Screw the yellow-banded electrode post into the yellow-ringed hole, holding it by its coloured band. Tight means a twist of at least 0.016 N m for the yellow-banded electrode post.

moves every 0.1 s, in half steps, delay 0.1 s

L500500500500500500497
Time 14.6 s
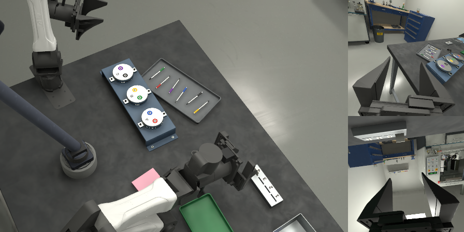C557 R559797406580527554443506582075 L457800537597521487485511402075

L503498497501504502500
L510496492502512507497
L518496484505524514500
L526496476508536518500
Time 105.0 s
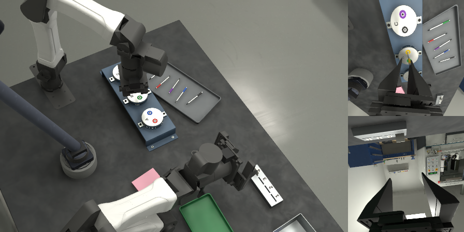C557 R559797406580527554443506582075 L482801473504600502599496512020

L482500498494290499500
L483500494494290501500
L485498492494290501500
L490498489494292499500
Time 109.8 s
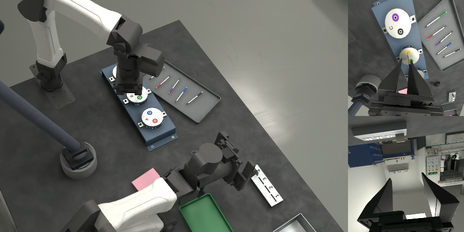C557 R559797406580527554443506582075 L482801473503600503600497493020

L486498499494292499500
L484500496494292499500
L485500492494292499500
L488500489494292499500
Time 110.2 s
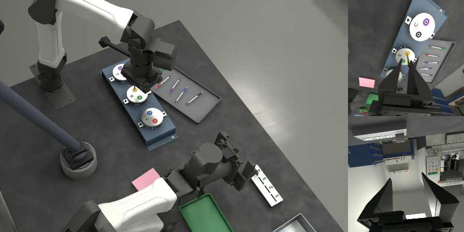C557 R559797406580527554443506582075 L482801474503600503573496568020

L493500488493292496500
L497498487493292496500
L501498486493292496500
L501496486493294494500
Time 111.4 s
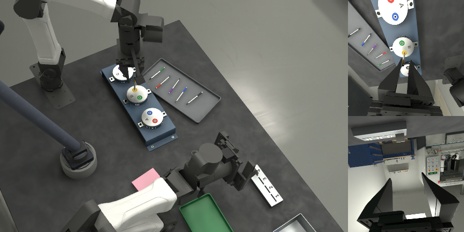C557 R559797406580527554443506582075 L480801473502600503400503497020

hold
hold
hold
L495498497500538502480
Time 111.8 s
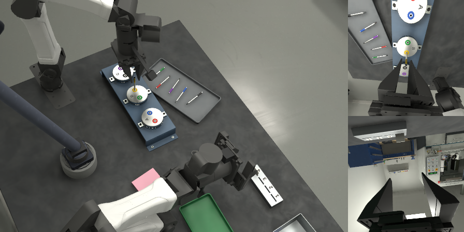C557 R559797406580527554443506582075 L481801473502600503404503474020

L493498496499586504500
L493498496501634504500
L497498497502670507500
L497498497502692507500
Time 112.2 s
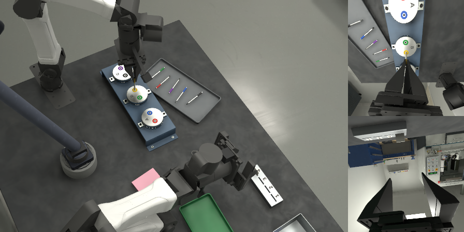C557 R559797406580527554443506582075 L481801473502600503400502497004

L497498497501702506500
L497500495499708506500
L496500493499710506500
L496500491499712506500
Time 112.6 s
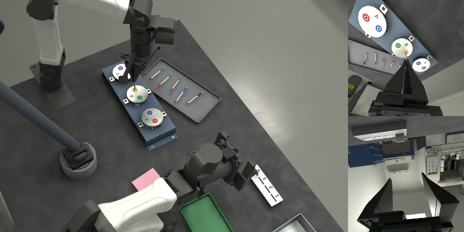C557 R559797406580527554443506582075 L481801474502600505426498567004

L494500490498712508500
L493500488500712510500
L491500487499710512500
L489502487501710515500
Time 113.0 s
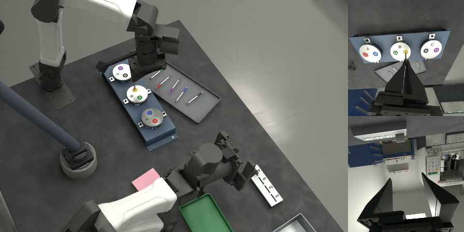C557 R559797406580527554443506582075 L482801475505600505501495600004

L487502487502708517500
L485502486504708517500
L482502488504708517500
L480504489504708517500
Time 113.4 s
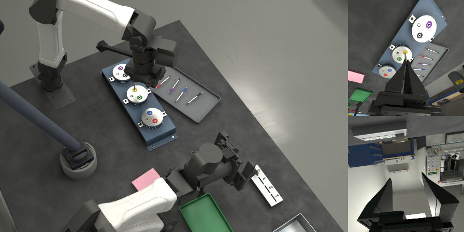C557 R559797406580527554443506582075 L483801475506600505575492566004

L480504489504708517500
L478504490506708518500
L477504492506700518500
L475504492506662516500
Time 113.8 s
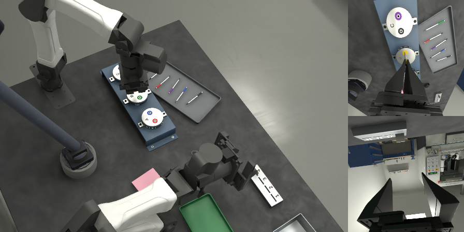C557 R559797406580527554443506582075 L483801474507600503599493490004

L477504494505608514516
L476504496503528511500
L476504498500452510500
L482502498497390505500
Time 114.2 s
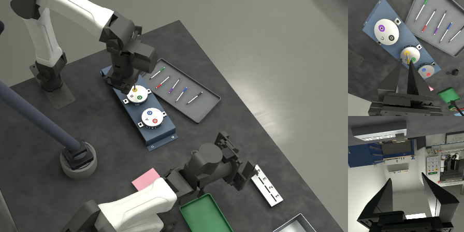C557 R559797406580527554443506582075 L482801473505600503583498444020

L486502499496346501500
L488502499494318501500
L486500499494304499500
L486500499494296499500
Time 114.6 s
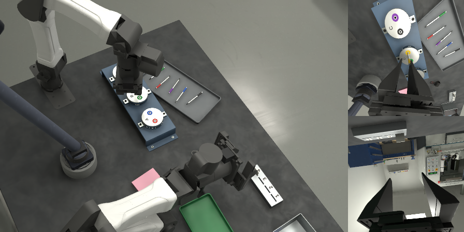C557 R559797406580527554443506582075 L482801473504600503600497492020

L484500498494290499500
L483500496494290499500
L483500494494290499500
L488500491494292499500
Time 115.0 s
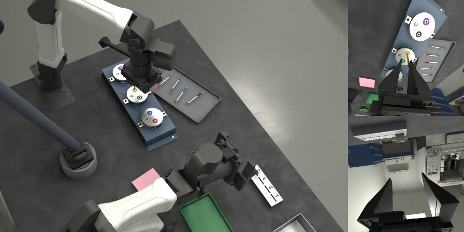C557 R559797406580527554443506582075 L482801474504600503573495568020

L491498487494292499500
L497500487492292498500
L501500486493292496500
L502498484493292496500
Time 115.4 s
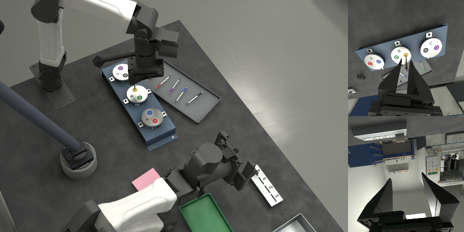C557 R559797406580527554443506582075 L480801475503600503499497600020

L499498485493292496500
L497496487493292494500
L501494488494292492500
L504494491494292492500
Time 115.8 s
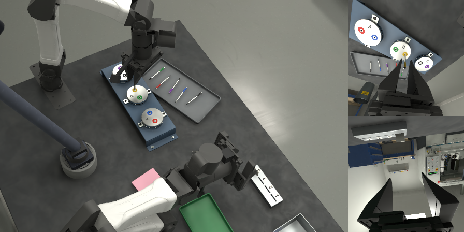C557 R559797406580527554443506582075 L480802474501600503426499567020

L508496494496298493500
L509498498495336495500
hold
hold
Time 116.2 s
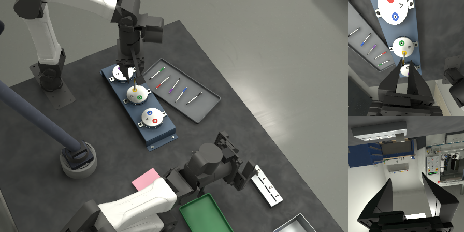C557 R559797406580527554443506582075 L480801473502600503400502497020

L504500501
hold
hold
L494498499498530501480
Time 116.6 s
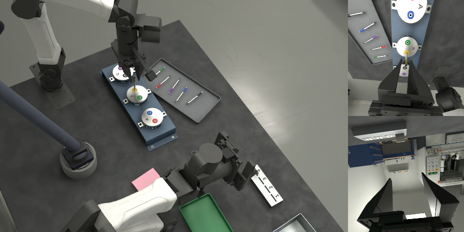C557 R559797406580527554443506582075 L481801473502600503403503474020

L492498498500572502500
L493498496499614504500
L497500497501644504500
L497498495501664506500
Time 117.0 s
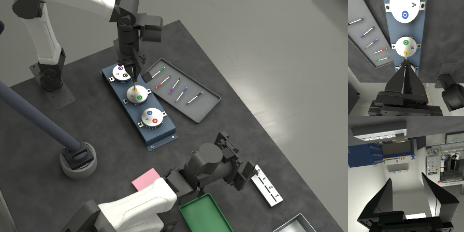C557 R559797406580527554443506582075 L481801473502600503400502494004

L497498497501674506500
L497500495501678506500
L496500493501682504500
L496500491499684506500
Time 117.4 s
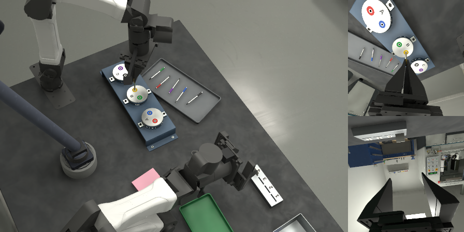C557 R559797406580527554443506582075 L481801474502600504417499555004

L494500490498684508500
L495500488498684510500
L493500488497676512500
L493500486497642512500
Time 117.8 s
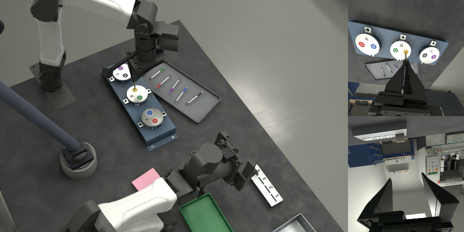C557 R559797406580527554443506582075 L482801475504600506473496596004

L491500486495604511500
hold
L489502485496540509526
hold
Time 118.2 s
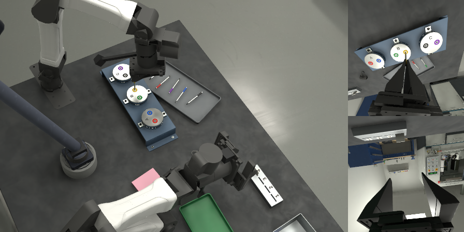C557 R559797406580527554443506582075 L482801475505600505519494598005

L489502485496514507500
L494502492
hold
L497502495
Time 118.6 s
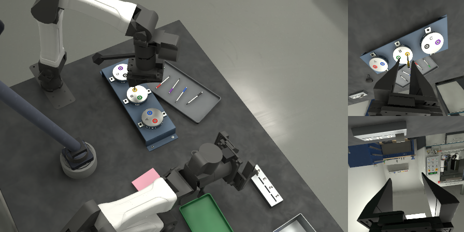C557 R559797406580527554443506582075 L481801474504600503525496597030

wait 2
L499482496498502500500
L501462496498502491500
L505448497497500479500
L507436496496500464500
L507428496493498453500
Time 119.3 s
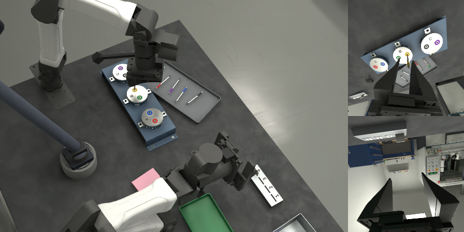C557 R559797406580527554443506582075 L481800474504600503525496597030

L507428496490498446500
L507438498491498444500
L506450499490498448500
L509452496490498448500
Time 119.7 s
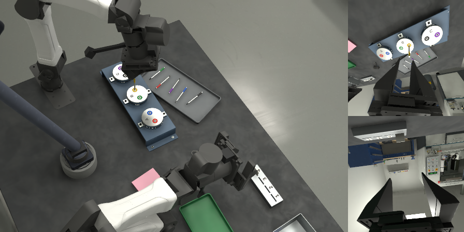C557 R559797406580527554443506582075 L481790473524597499524495597030

L516446494490498448500
L516440494490498456500
L514438495494498466500
L511452497
